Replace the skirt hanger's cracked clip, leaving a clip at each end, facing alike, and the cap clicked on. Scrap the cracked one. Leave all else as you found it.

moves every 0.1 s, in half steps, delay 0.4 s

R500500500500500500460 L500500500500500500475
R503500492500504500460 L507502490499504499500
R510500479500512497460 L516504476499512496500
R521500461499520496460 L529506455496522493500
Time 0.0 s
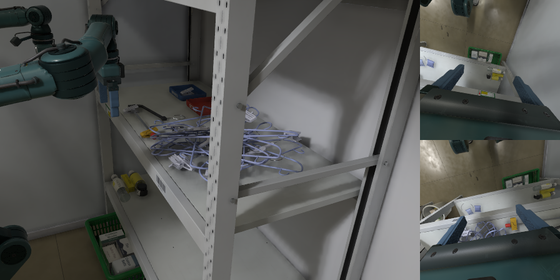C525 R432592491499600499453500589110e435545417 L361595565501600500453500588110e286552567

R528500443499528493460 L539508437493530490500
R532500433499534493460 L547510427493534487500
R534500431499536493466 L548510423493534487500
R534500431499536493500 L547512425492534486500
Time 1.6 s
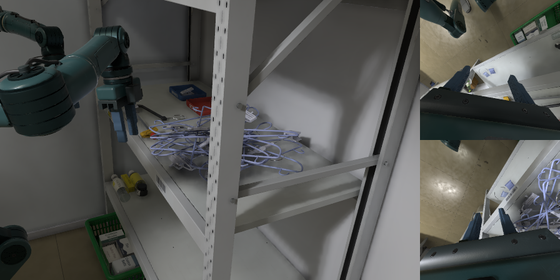C525 R456592441514598489540504592038e437545373 L395603511521594472542517589085e322544568

R532500430497534491500e482500459 L545510423493536487500
R527500441499530493500 L545510423492536486500
R519498457499522496500 L545510423492536486500
R512500475500512497500 L544510424493536487500e566520462
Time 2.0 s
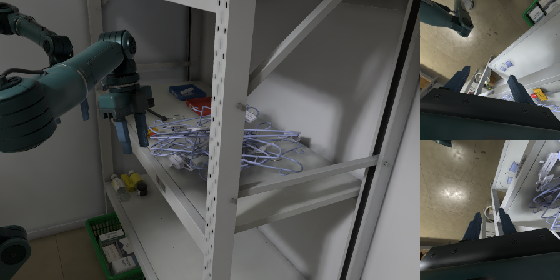C525 R462592427516598485561502579038e434546365 L404605496521590463563517576085e333545565

R504500490499506499500 L544510424493534487500e564522457
L544508422492534486500e563528453
L542510426490536487500e557536453
L542512426492536489500e558540447
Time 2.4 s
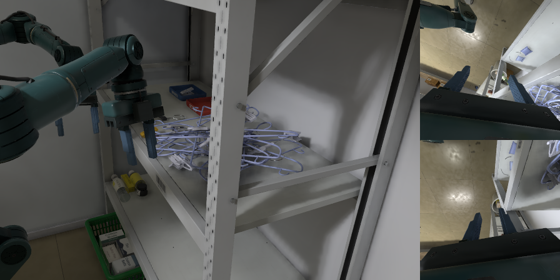C525 R467592416517597481575500566038e431547357 L415607478517586452584512552085e353550557

L542510426493534487500e553532443
R500502500 L535508436493528487500
L526506452496522490500
L515500475497512494500
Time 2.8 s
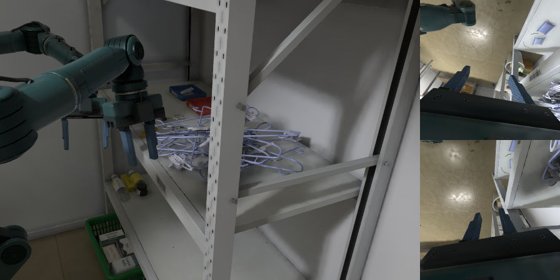C525 R467592415517597480576500565038e431547357 L424609463512582444595507530085e363556549

L506502492
L503502500
hold
hold
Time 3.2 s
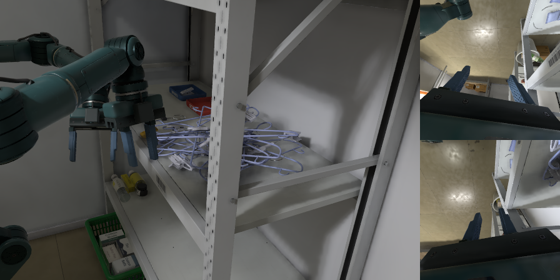C525 R467592415517597480576500565038e431547357 L430611451506579439599501511085e373562537

Le497516503
Le496548499
Le493568496
L500500500e493572487
Le495578477
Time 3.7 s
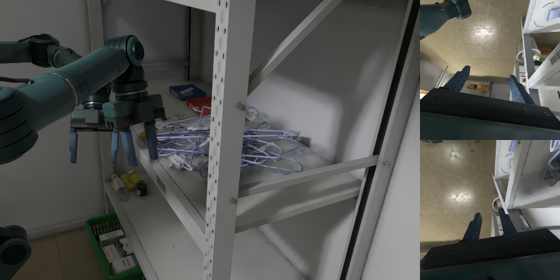C525 R467592415517597480576500565038e431547357 L431611450506579439599500510085e373563536

Le493574473
Le494570467
Le492568460
Le491566453
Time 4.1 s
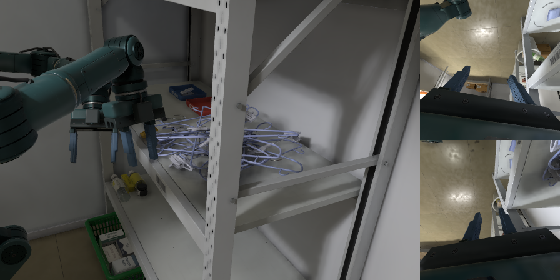C525 R467592415517597480576500565038e431547357 L431611450506579439599500511085e372575535

Le492560449
L501500499e491556442
Le493550438
Le494532456
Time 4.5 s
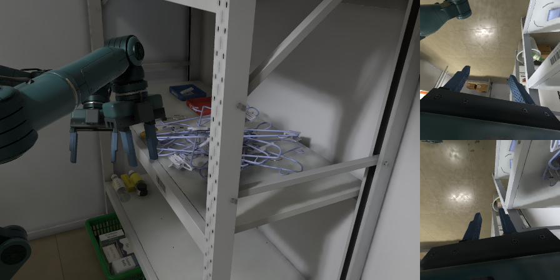C525 R467592415517597480576500565038e431547357 L431611450506579439599501511085e371591528

hold
hold
hold
B501501501
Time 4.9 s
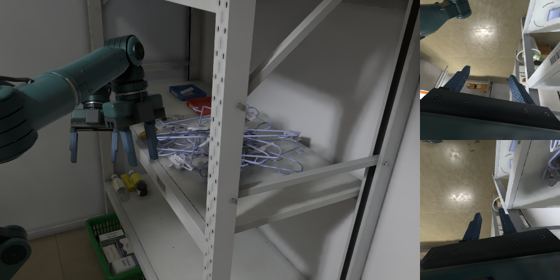C525 R467592415517597480576500565038e431547357 L431611450506579438599501511085e369603516

B503504503
B506509507
B509514510
B513519513
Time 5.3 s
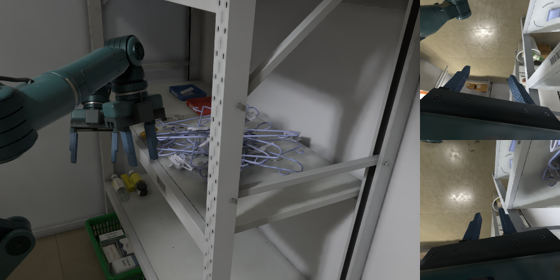C525 R467592415517597480576500565038e431547357 L431611450506579439599501511085e369604514

B515522516
B518526519
L499500501 B520530522
B521532524
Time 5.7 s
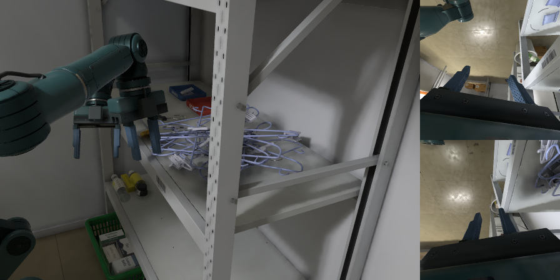C525 R468592424517597481574500567038e433547363 L431611458508579439599500513085e368604519

B522534525
B524536526
B525537527
B526538528
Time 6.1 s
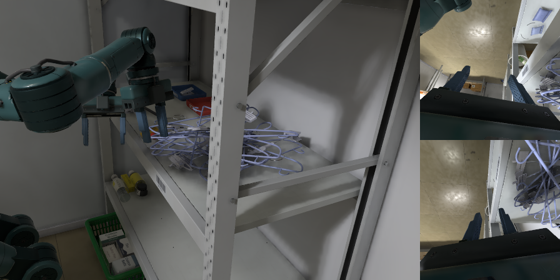C525 R470592451518597482570500572038e439547389 L431611482512579440598501520085e363604540

B526539528
B525539528
B524537527
B524535526
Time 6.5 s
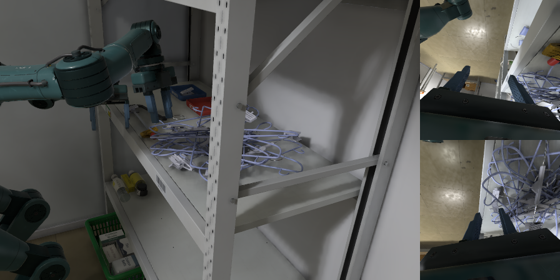C525 R470592477520597483564500577038e443547410 L429611506516579441596501527085e358604556

B523534525
B520531523
B518528521
B516524518
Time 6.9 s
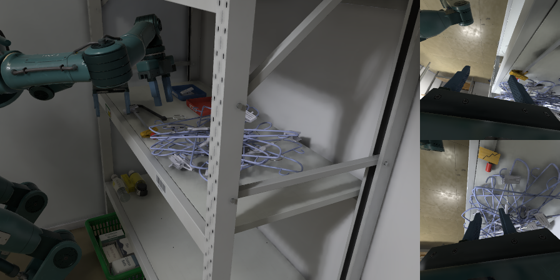C525 R468592509521597485558500582038e447547440 L424611534521579442594500535085e349604578

B514520515
B512516512
B509512509
B505508505
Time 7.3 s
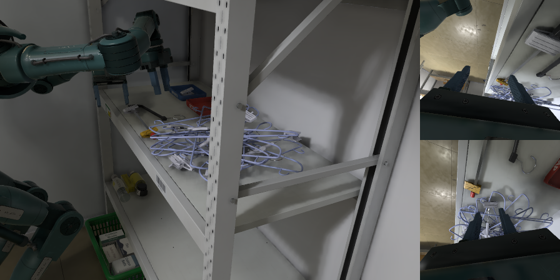C525 R464592537522597486552500586038e448547470 L418611558525579444591501542085e339604599

hold
hold
hold
hold
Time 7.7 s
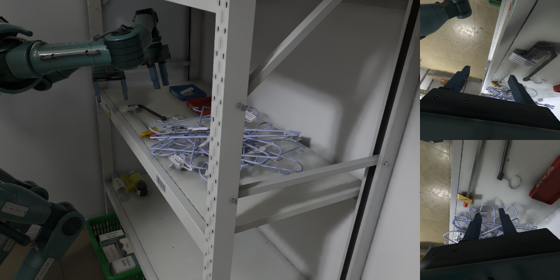C525 R462592547522597487549501587038e448547479 L416611567527579444590501544085e336604605

hold
R499514504 L520504500
R497532508 L542510501
R494552511 L566518500
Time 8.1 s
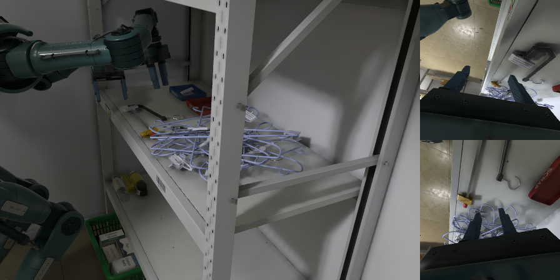C525 R462592547522597487549500587038e447547480 L416611567527579445590501544085e335604606

R493562513 L581522500
R496554513 L571518501
R496538510 L549512502
R497520506 L525506500
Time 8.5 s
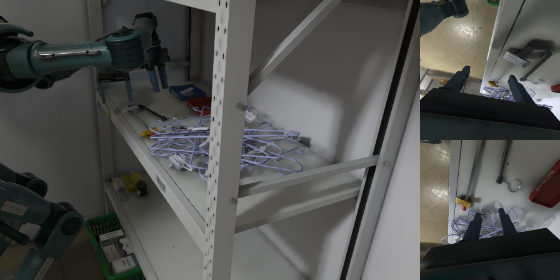C525 R461596548522597487549500587038e448548481 L422613568526579444590501544085e338602605

R499506501
hold
hold
L500500500501500499500
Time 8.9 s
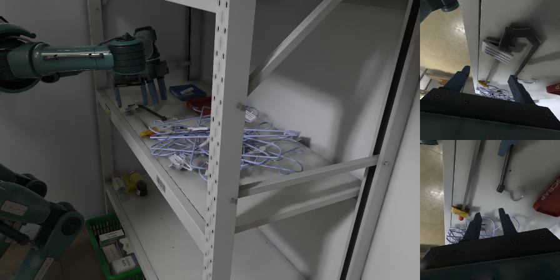C525 R460607550522597487549500587038e448552483 L435616568526579444590501544085e347594599

hold
L503504497500500500460
L507514493500502500460
L509520492499502499460
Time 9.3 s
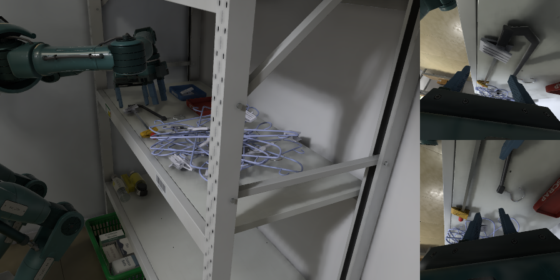C525 R460607550523597487549500587038e448552483 L435616568527579445590500544085e348594599

L507524493499500499463
L503524494500500500500
L503524497
L501518499
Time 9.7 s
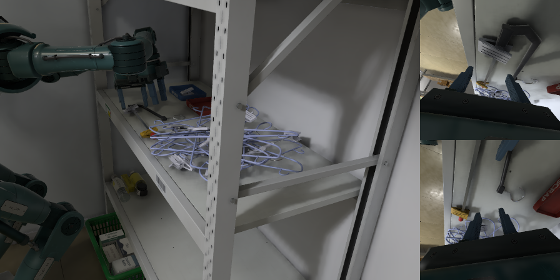C525 R460607550523597487549500587038e448552483 L436618567527579445590500543068e348593598

hold
L500502500
hold
L500500500500500500464
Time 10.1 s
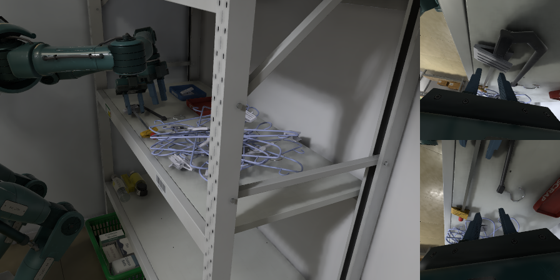C525 R460607550523597487549500587038e448552483 L437623566527579444590500543036e348595597

hold
hold
hold
hold
hold
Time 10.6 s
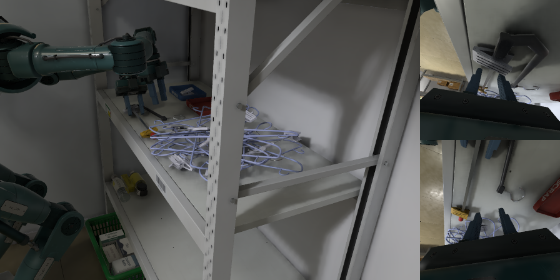C525 R460607550523597487549500587038e448552483 L437624566527579444590500543027e348595596

hold
hold
L497484503500498500500
L491472505500494500500
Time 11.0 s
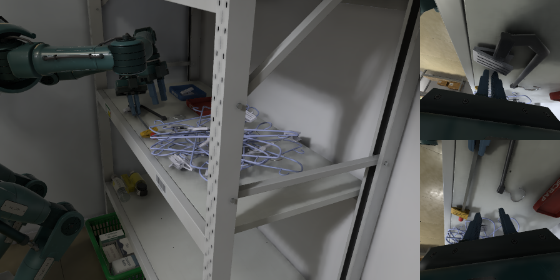C525 R460607550523597487549500587038e448552483 L437624566527579444590500543007e348595596

L479472509501482499500
L464484515500472500500
L456490518499466499500
L453490520500464500500
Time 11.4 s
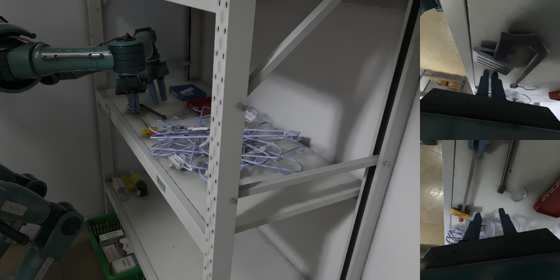C525 R460607550522597487549500587038e448552483 L436621566527579445590500544007e348595597

L453490520499466501500
L453490520499466501500
L453490520500464500500
L456490520500466500500
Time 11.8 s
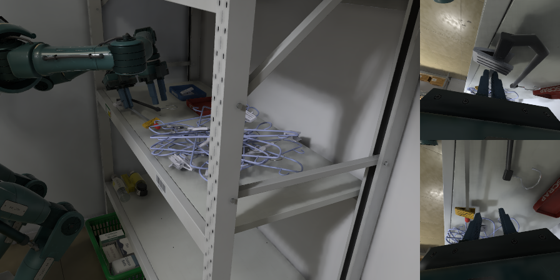C525 R460607550522597487549500587038e448552483 L428618570539579453578499563007e339603602

L466492516500474500500
L477496511500482500500
L489498505
L496498501
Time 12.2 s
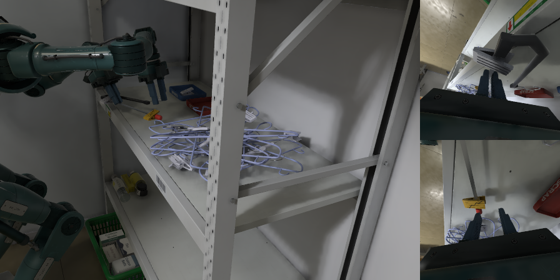C525 R460607550522597487549500587038e448552483 L418616574551579465558499581007e329611606

L500500500500500500500
L500500500
R500502500
R496518499
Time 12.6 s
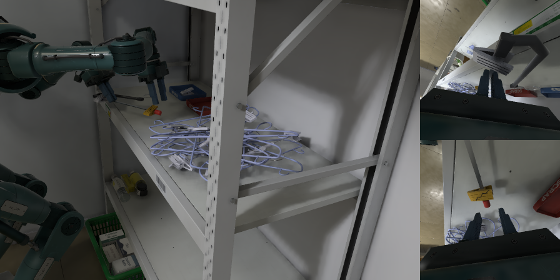C525 R460607550522597487549500587038e448552483 L414615576554579470549500587007e323614607

R493532496500498500500
R494536494
R497532497503500500500
R497530500
R500524500
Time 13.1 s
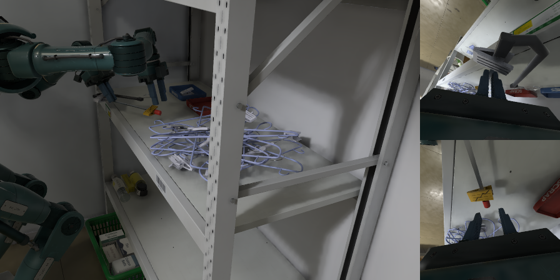C525 R460608550522597487549500587038e448553483 L414615576554579470549500587007e323614607

R500516500
R500506500
hold
R500498500500500500462
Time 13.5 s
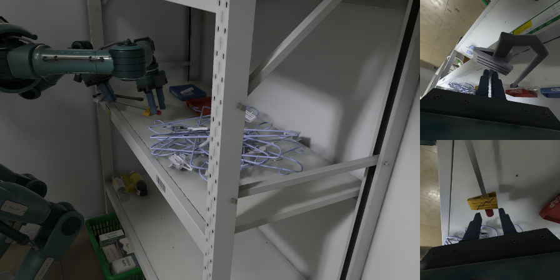C525 R459616550523597488549499587038e449555482 L414615576554579470549500587007e323614607

hold
hold
R500500500
hold
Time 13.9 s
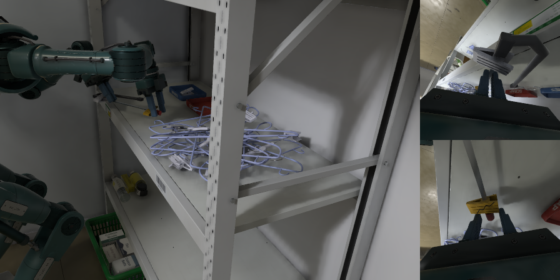C525 R459618550523597488549500587038e449556482 L414615576554579470549500587007e323614607

hold
hold
hold
R511500495
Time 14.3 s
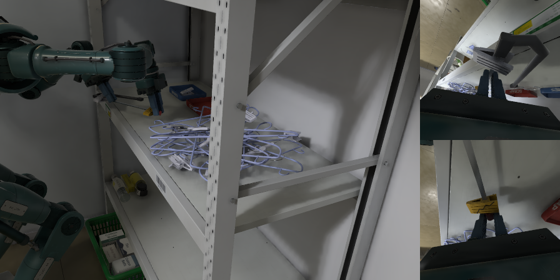C525 R459617550523597488549500587016e449556482 L414615576554579470549500587007e323614607

R523500486
R531500481
R527502482
R513506473
R494512462
R474520450
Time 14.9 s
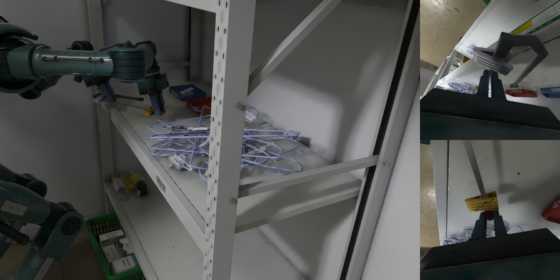C525 R461617548522597488549500587016e448556480 L414615576554579470549500587007e323614607

R463526444
R467526454e488504459
R477524470e492502474
R489520486e496502490
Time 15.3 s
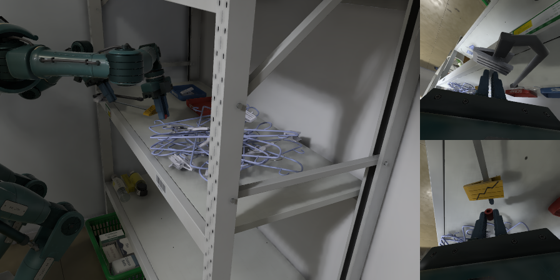C525 R464619542523597488549499587016e448557475 L414615576554579470549500587007e323614607

R494520494
R499512499
R500504500500500500514
hold
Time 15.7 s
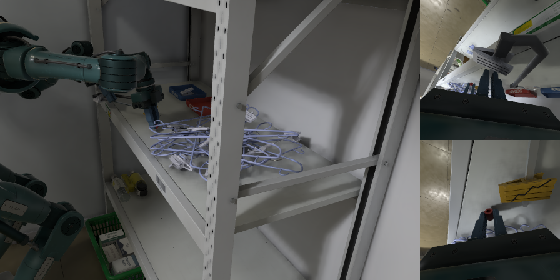C525 R457624533523597488549499587016e445558466 L414615576554579470549500587007e323614606

hold
hold
hold
hold
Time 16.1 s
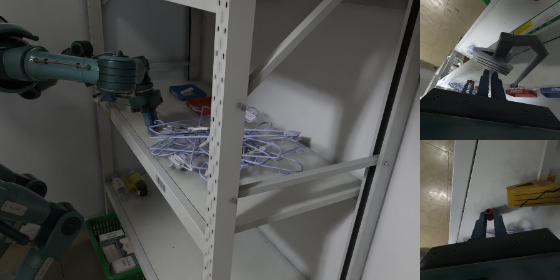C525 R456627532523597488548499587024e445559465 L414615576554579470549500587007e323614607

R500480500
R501460499499496499500
R501454501501484496500
R501458501502472493500
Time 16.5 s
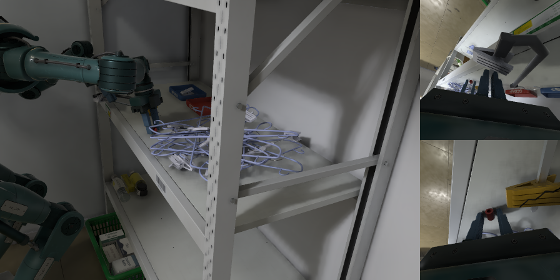C525 R456627532523597488549499587030e445559465 L414615576554579470549500587007e323614607

R503458503502466490500
R503458503502464490500
R503460503502464490500
R503462503503466489522
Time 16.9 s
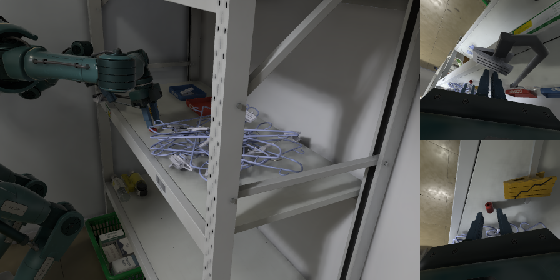C525 R457620532524596489544499590030e445557464 L414615576554579470549500587007e323614607

R500468508504464490500
R498476510503464492500
R496484513502464490500
R493488515502464490500
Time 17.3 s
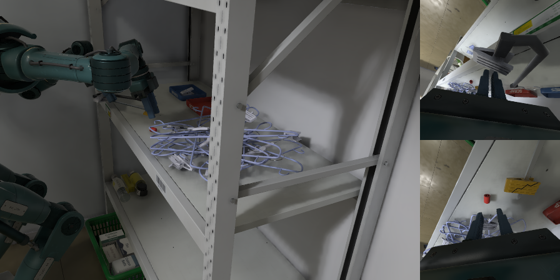C525 R457611533533595498519495598030e443556459 L414615576554579470549500587007e323614607

R493492515502464490500
R493494515503464489500
R491494517504464490500
R491492517503466492500
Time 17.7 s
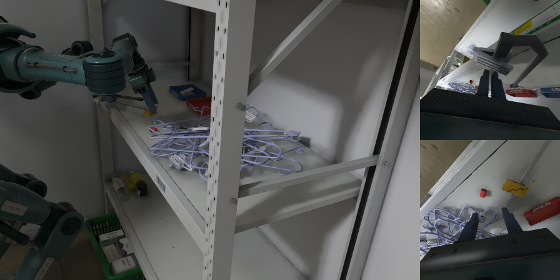C525 R457605535539591512488492599052e440556454 L414615576554579470549500587007e323614607

R491492517502464490500
R490494518503464489500
R490494515504464490500
R490492515503464492500
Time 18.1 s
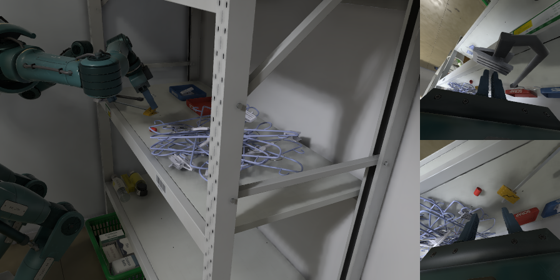C525 R455604538540588523464492593052e439557451 L414615576554579470549500587007e323614607

R488492517502464490500
R488494517502464490500
R490494515504464490500
R491492514504468490500
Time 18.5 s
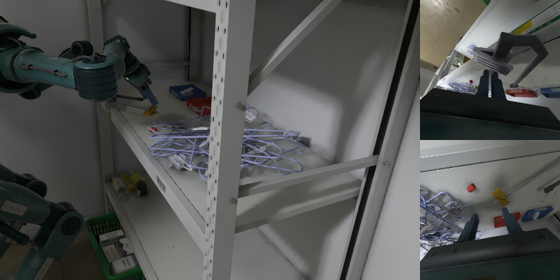C525 R453602542538585537437494578052e437558447 L414615576554579470549500587007e323614607

R491494511502474493500
R493496510501482496500
R499498504500490497500
R500500500
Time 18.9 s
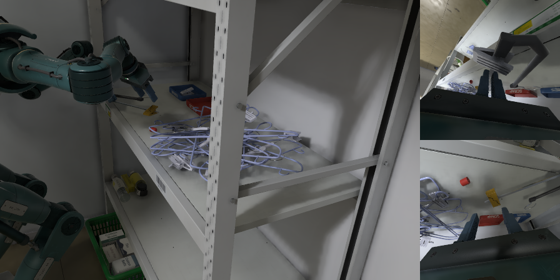C525 R451601546533582547421497561052e435558445 L414615576554579470549500587007e323614607

hold
hold
hold
R501516504
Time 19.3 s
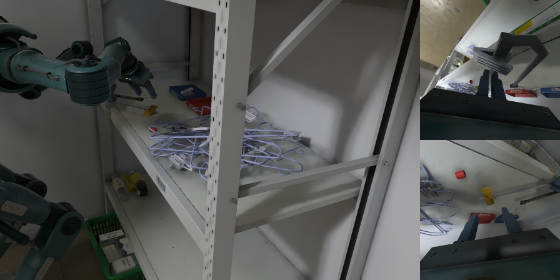C525 R449600548529580553412500548052e434558444 L414615576554579470549500587007e323614607

R503534509
R503548511
R503552511501500501500
R503544509
R503532506
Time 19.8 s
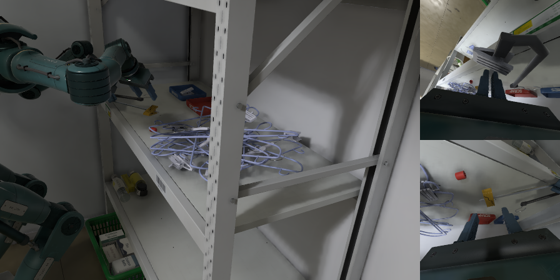C525 R450602548529580553412500548052e435559444 L414615576554579470549500587007e323614607

R501524504
R501522504
hold
R501504501
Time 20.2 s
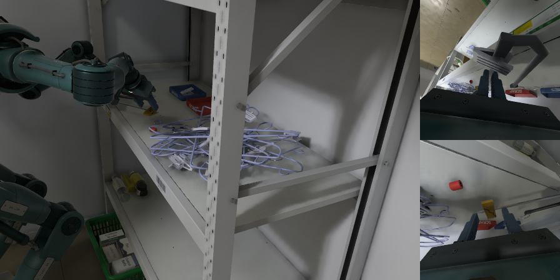C525 R450612550529580553413499549052e436560446 L414615576554579470549500587007e323614607

hold
R500500500500500500460
R499500499500500500460
R499500499500500500460
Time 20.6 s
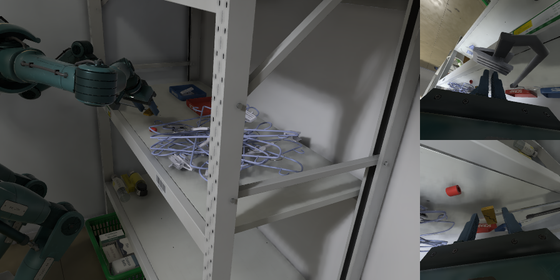C525 R450616551529580553412499548052e437560448 L414615576554579470549500587007e323614607

R500500500500500500462
hold
hold
hold
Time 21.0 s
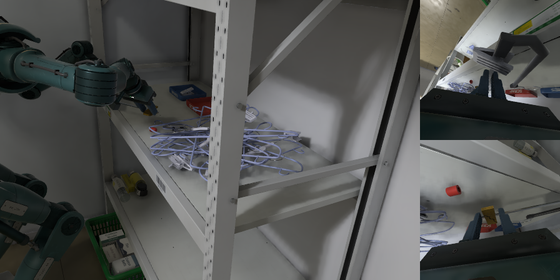C525 R450616551529580553412499548033e437560448 L414615576554579470549500587007e323614607

hold
R514500492
R529500484
R543500475
R550498474
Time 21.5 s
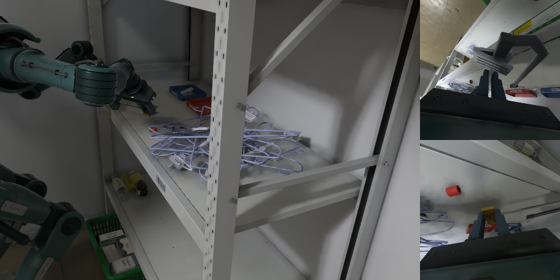C525 R450616551529580553412499548023e437560448 L414615576554579470549500587007e323614607

R543494478500504500500
R544488485500506497500
R548468501501514496500
R552450522503522497500
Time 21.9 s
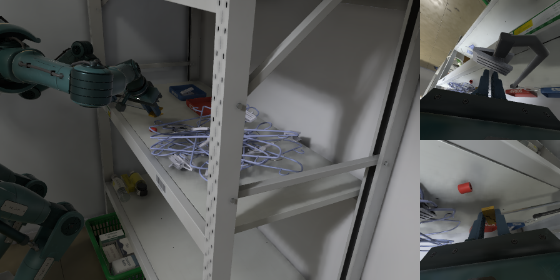C525 R457616547528580553412499548023e435560445 L414615576554579470549500587007e323614606

R553456549503526497500e537482559 Le500500500
R554476570503530497500
R551492584503530494500
R544506589503528497500
